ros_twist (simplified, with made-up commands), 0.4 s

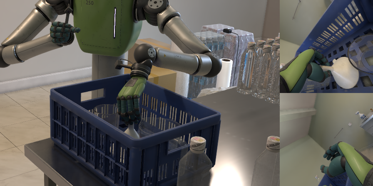R 440 17 359, 50 85 18, 80 -53 29, 24, tips 15 27 124, 21 66 125, 4 66 125, -13 68 121, -27 69 109. L 603 293 124, 12 23 -97, -94 33 -4, 11, tips 14 -34 124, 20 -60 125, 4 -61 125, -13 -55 122, -28 -57 110. Camera 1832 641 692, -91 -24 -35, -27 96 6

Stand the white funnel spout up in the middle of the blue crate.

right_twist: {linear: {x: 0.000, y: 0.000, z: 0.000}, angular: {x: 0.00, y: 0.00, z: 0.00}}
right_gripper: {position: 0.025}
right_thumb: {thumb_x: 0.000, thumb_y: 0.000, thumb_z: 0.000}
right_index: {index_x: 0.000, index_y: 0.000, index_z: 0.000}
right_middle: {middle_x: 0.000, middle_y: 0.000, middle_z: 0.000}
right_ring: {ring_x: 0.000, ring_y: 0.000, ring_z: 0.000}
right_little: {little_x: 0.000, little_y: 0.000, little_z: 0.000}
left_twist: {linear: {x: 0.000, y: 0.000, z: 0.001}, angular: {x: 0.00, y: 0.00, z: 0.00}}
left_gripper: {position: 0.015}
left_thumb: {thumb_x: -0.005, thumb_y: 0.045, thumb_z: 0.015}
left_index: {index_x: 0.002, index_y: -0.035, index_z: 0.010}
left_middle: {middle_x: -0.001, middle_y: -0.022, middle_z: 0.006}
left_ring: {ring_x: 0.000, ring_y: -0.005, ring_z: 0.000}
left_little: {little_x: 0.000, little_y: -0.005, little_z: 0.000}
